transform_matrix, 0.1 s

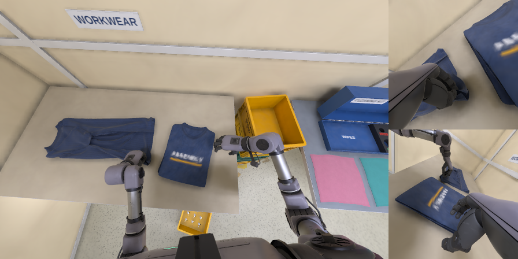R 336 -173 134, -5 10 -99, 40 91 7, 58, tips 14 10 124, 24 83 126, 5 83 125, -14 83 122, -36 83 110. L 343 272 49, -14 2 -99, -98 10 14, 0, tips 16 -53 118, 22 -63 125, 5 -61 125, -12 -56 121, -30 -57 110. Base. Camera 216 -6 802, 36 -4 -93, -11 -99 0
right matrix: -0.914 0.402 -0.052 0.336 0.396 0.913 0.103 -0.173 0.089 0.074 -0.993 0.134; gripper: 0.058; thumb: 0.014 0.010 0.124; index: 0.024 0.083 0.126; middle: 0.005 0.083 0.125; ring: -0.014 0.083 0.122; little: -0.036 0.083 0.110
left matrix: -0.104 -0.985 -0.140 0.343 -0.995 0.103 0.017 0.272 -0.002 0.141 -0.990 0.049; gripper: 0.000; thumb: 0.016 -0.053 0.118; index: 0.022 -0.063 0.125; middle: 0.005 -0.061 0.125; ring: -0.012 -0.056 0.121; little: -0.030 -0.057 0.110
base: 0.000 0.000 0.000

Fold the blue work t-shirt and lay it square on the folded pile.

right matrix: -0.914 0.402 -0.054 0.336 0.395 0.912 0.106 -0.173 0.092 0.076 -0.993 0.134; gripper: 0.057; thumb: 0.015 0.010 0.124; middle: 0.005 0.083 0.126
left matrix: -0.113 -0.972 -0.208 0.354 -0.994 0.110 0.026 0.271 -0.002 0.210 -0.978 0.053; thumb: 0.020 -0.077 0.103; index: 0.020 -0.038 0.115; middle: 0.005 -0.048 0.119; ring: -0.012 -0.055 0.121
